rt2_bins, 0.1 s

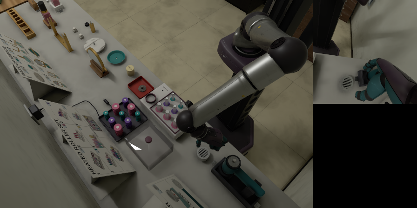R 427 229 143, 7 8 -99, -89 46 -3, 70, tips 15 5 125, 23 90 126, 6 90 125, -10 40 65, -21 39 59. Base. Camera 799 440 1067, -27 -45 -85, -84 54 -2

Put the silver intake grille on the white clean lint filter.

0 128 126 113 125 130 132 65 128 127 128 128 129 128 128 130 128 128 127 128 127 128 129 128 128 128
